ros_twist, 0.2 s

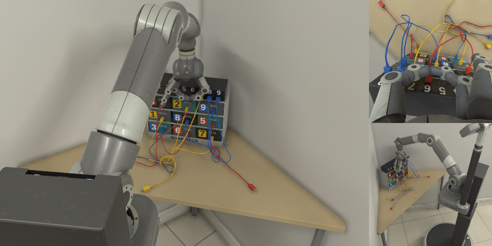R 710 -123 244, -5 -7 -100, 4 100 -7, 0, tips 0 -11 159, 30 101 174, 0 7 162, -30 101 173. Base. Camera -419 -239 955, 80 10 -59, 12 -99 -1

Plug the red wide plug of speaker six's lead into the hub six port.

twist: {linear: {x: -0.027, y: 0.000, z: -0.007}, angular: {x: 0.00, y: 0.00, z: 0.00}}
gripper: {position: 0.000}
thumb: {thumb_x: 0.000, thumb_y: -0.102, thumb_z: 0.051}
index: {index_x: 0.000, index_y: 0.073, index_z: -0.049}
middle: {middle_x: 0.000, middle_y: 0.150, middle_z: 0.083}
ring: {ring_x: 0.000, ring_y: 0.090, ring_z: -0.060}
cmd_vel: {linear: {x: 0.002, y: 0.000}, angular: {z: 0.00}}
